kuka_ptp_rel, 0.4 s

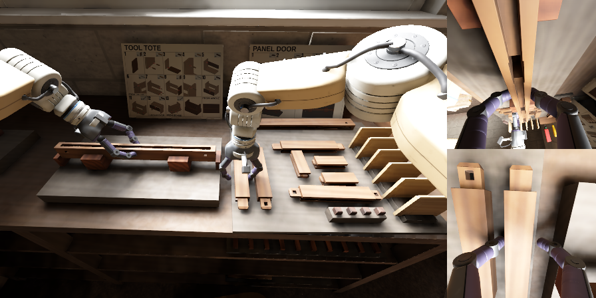R joints 105 0 -118 71 -67 22 79, 454 -109 31, 0 0 -100, 14 99 0, 50, tips 0 -34 146, 0 33 147. L joints 100 14 -127 31 -54 68 -65, 548 201 102, -4 -59 -80, 98 -19 9, 19, tips 0 17 146, 0 -19 146. Torso joints 449. Base. Head -8 44. Camera 109 -10 501, 70 -10 -70, -14 -99 0

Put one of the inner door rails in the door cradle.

R: PTP_REL {A1 -0.03, A2 0.13, A3 -0.06, A4 -0.01, A5 0.03, A6 -0.01, A7 -0.14}
R: GRIP(38.5)
R: SET_thumb({thumb_x 0.0, thumb_y 3.5, thumb_z -0.4})
R: SET_index({index_x 0.0, index_y -7.4, index_z -0.3})
L: GRIP(4.2)
